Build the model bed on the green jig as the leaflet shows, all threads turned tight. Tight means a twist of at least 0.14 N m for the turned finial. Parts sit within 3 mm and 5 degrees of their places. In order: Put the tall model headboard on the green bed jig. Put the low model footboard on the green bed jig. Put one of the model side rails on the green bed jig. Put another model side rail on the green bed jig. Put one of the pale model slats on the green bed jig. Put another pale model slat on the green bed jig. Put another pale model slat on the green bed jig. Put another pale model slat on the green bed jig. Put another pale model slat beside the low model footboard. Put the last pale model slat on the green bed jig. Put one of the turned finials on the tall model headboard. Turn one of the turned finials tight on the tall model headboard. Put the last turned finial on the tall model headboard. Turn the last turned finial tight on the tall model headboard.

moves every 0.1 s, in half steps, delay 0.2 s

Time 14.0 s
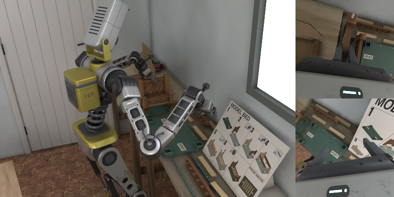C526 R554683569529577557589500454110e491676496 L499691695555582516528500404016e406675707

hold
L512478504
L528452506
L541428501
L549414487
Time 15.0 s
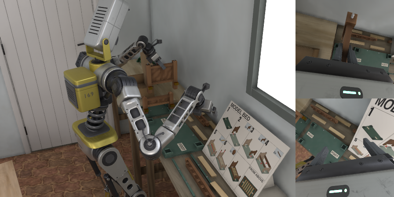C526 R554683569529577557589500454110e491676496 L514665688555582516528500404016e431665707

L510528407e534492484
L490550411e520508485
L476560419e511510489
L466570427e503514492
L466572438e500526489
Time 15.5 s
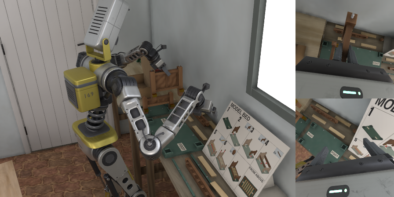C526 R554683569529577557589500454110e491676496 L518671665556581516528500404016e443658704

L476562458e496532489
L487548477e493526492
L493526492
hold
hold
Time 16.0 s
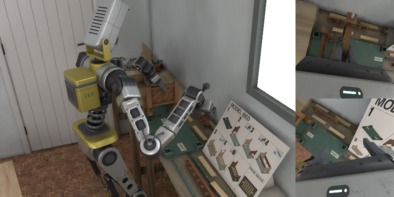C526 R554683569529577557589500454110e491676496 L512687653556581516528500404016e443664701

hold
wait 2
L501520502
L501542502499498498500
L501544502
L500534500
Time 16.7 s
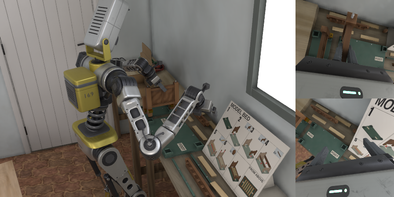C526 R554683569529577557589500454110e491676496 L512689653556581516528500404016e442665701

L499530498
L497528499
L500518500
hold
hold
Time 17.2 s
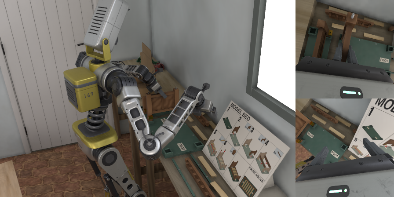C526 R554683569529577557589500454110e491676496 L511698654556581516528500404016e439670701

L502492499
L502476499
L502458499
L499452498
L500456500
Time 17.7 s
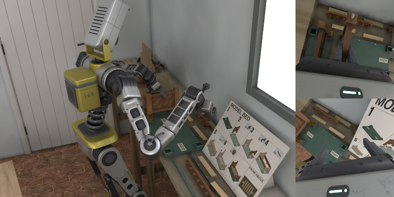C526 R555683569529577557589500454110e491676496 L512696654556581516529499404016e439669701

L500464500
L499478498
hold
hold
hold
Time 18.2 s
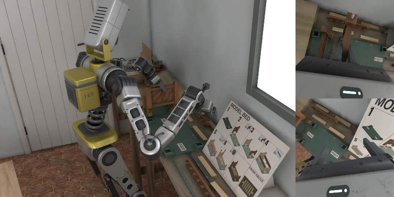C526 R554683569529577557589500454110e491676496 L512687653556581516529499404016e442665701

L499522503501500502500
L499544503
L499546503
L498536501
L497530499
L497526499
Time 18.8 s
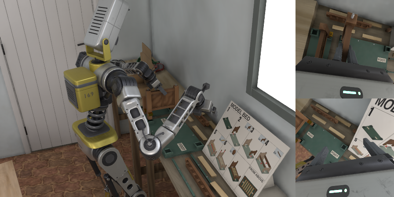C526 R554683569529577557589500454110e491676496 L512694654556581516529500404016e440668701

L500516500
hold
hold
L500494500
L500476500
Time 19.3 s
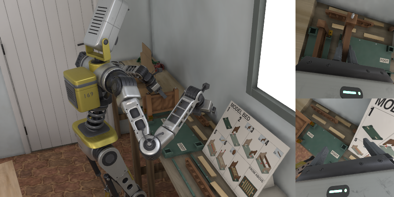C526 R554683569529577557589500454110e491676496 L511698654557581517529500404016e438670701

L500458500
L500452500
L500458500
L500464500
L500478500
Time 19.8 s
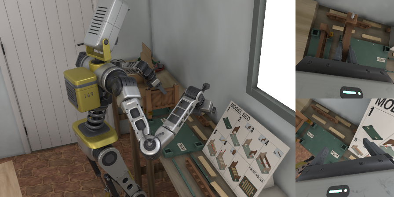C526 R554683569529577557589500454110e491676496 L511691654555582516529500404016e441667701

hold
hold
L500522500
L502542499500502500500
L502544499
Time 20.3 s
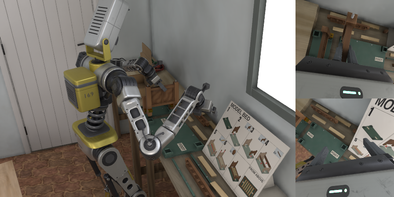C526 R554683569529577557589500454110e491676496 L512687654556582516529500404016e442665701

L500534500
L499530498
L498526501
L500518500
L500510500500500500500
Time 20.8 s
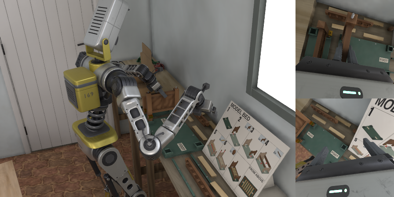C526 R554683569529577557589500454110e491676496 L512698654556582516528500404016e439670701

hold
hold
L501492502e504490505
L501476502e510482504
L500458500
L499452496
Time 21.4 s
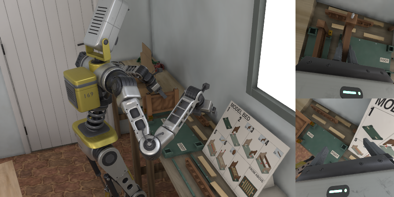C526 R554683569529577557589500454110e491676496 L511698653556581516528500404016e438670701

L499458498
L500464500
L500478500
hold
hold
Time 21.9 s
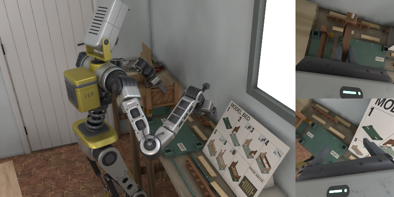C526 R555683569529577557589500454110e491676496 L512688653556581516528500404016e442665702

hold
L496522500
L496544500499498498500
L496546500
L497534499500500500500
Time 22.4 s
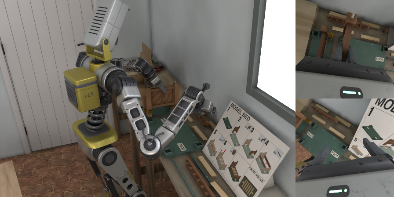C526 R554683569529577557589500454110e491676496 L511690653556581516528500404016e442665702

L500530500
L500528500
L498520501
hold
hold
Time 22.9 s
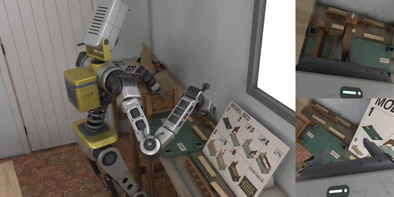C526 R554683569529577557589500454110e491676496 L511698654557581516528500404016e438670701

L500500500500500500500
hold
hold
hold
L500498500
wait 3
L500500500500500500522
hold
hold
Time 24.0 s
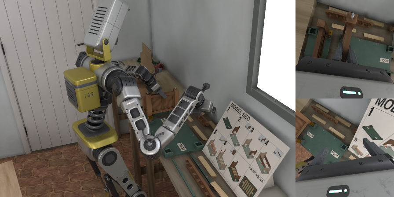C526 R554683569529577557589500454110e491676496 L511698654557581516528500404018e438670701

hold
R498500505500498500497 L500496500
R486496525499488503500 L497480499
R472490552494476502492 L498462501
R460490577491464504500 L496448506498498501500
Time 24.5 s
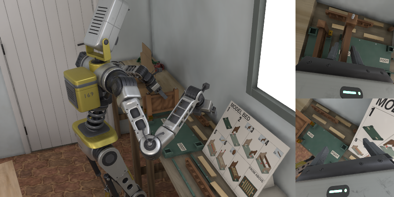C526 R554683570528577557590500456107e491676496 L511698654557581517528500404038e438670701

R452490589488458503491 L493444514500496500500
R454492579488460503500e577436521 L485448528502494499500
R462494565490464502500e566474540 L479456543501492497500
R465496564490466502492e559526571 L473460552501492497500
R458498577489460500500e560554607 L468458565501492497500
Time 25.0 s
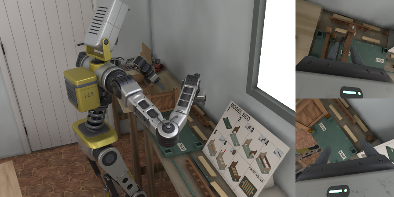C526 R543681590507583555599500488091e508662498 L509684658557580519532500405038e440664703

R451496593487452499491e565546629 L460454578501492497500
R447496599486448497500 L456456589501492497500
R447498599485448495492e556492624 L454460590501492497500
R448502596487448494500e550468614 L452462590502494499500
R452504595486450493493e540460611 L450464589502494499500
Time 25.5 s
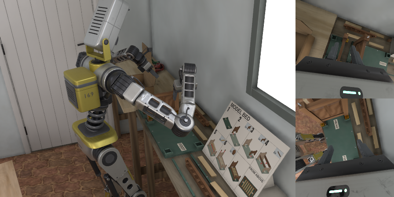C526 R531680613487589543596500529066e525670526 L499673678557579524539500408038e424657713

R453506597488450492500e527460616 L448464590501494497500
R453508597490450491495e515458617 L447464588501494497500
R452510595489448489500e504456617 L449466587502494499500
R454512594491448489500e493452617 L451468582500494500500
R457512591492446486500 L460474568499494498500
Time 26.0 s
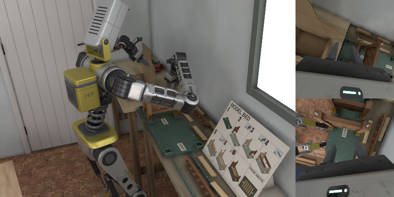C526 R518682639478595522571500570054e535660558 L485663702557577528544500410038e397648718

R457512586494446485496 L472482548501494497500
R457514582494446485500 L484492526
R462518576497446486500
R467524567498446486500
R473528556500448485500
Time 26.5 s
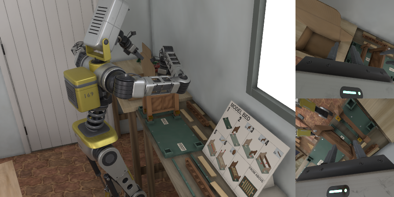C526 R506685662484599504528501596050e528650589 L477658716557577530547500412038e380640715

R480532542502450484500
R487536531503454486500
R492534518502462488500
R497530510503472492500
R499518503503486497500
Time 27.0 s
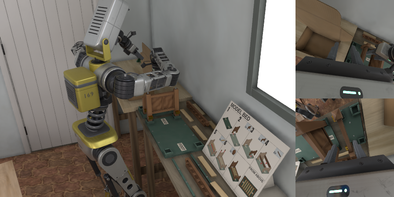C526 R501694675497600499482500598050e517646604 L477658715557577530547500412038e380640715

R500506500502496499500
hold
hold
R500522500500500500500
R499546498
R499564498
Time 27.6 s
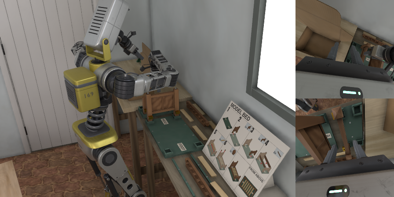C526 R501697675500600500472500596050e516647605 L477658715557576530547500412038e380640715

R502566499499500498500
R500556500
R500540500
R500522500
hold
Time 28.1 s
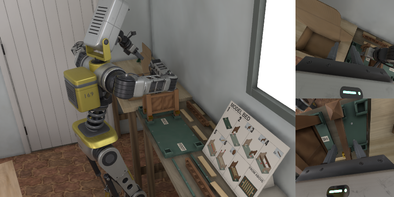C526 R501711675501600500472500596050e514654604 L477658715557577530547500412038e380640715

hold
R500498500500500500460
R500498500500500500460
R500500500500500500464
hold
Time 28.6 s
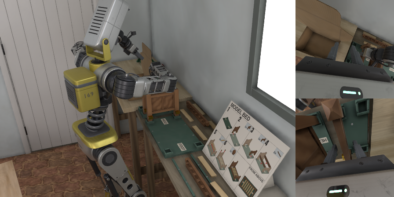C526 R501714675501600500472500596036e514655604 L477658715557576530547500412038e380640715

R500498500
R500482500
R500464500
R500458500
R499464498e503490503
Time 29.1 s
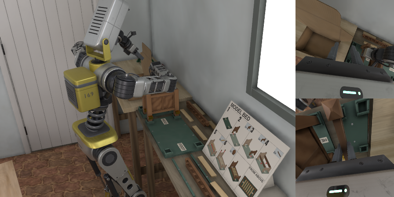C526 R501713675501600500472500596015e514655604 L477658715557577530547500412038e380640715

R500476500
hold
hold
hold
R509476501
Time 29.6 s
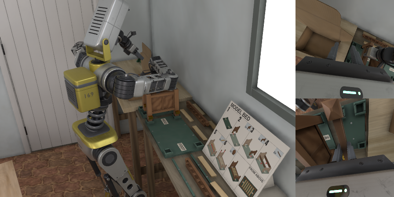C526 R501706675501600500472500596015e515652604 L477658715557577530547500412038e380640715

R519448499
R531422496500502500500
R536408494498504501500
R541402490500508500500
R543402485500512500500
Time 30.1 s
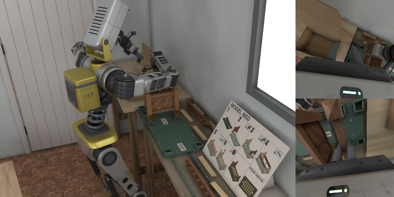C526 R504696675501600500473500596015e517647604 L477658715557576530547500412038e380640715

R548406474500518500500e523438478 Le500502500
R550412463500524500500e530430467
R551428449500536500500e537432446
R548444437500548500500e539446437
R543466429500552500500e540468432
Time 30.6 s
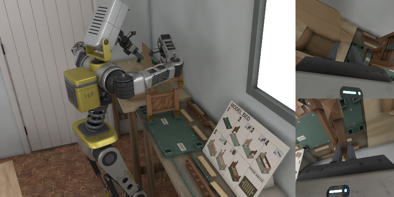C526 R517670669500600500486500599015e523631599 L477658716557576530547500412038e380641715

R535486427498554501500e535474427
R528498430498556501500e531484432
R523500435500556500500e527494433 L500498500
R521502433500554500500
R519500434500554500500
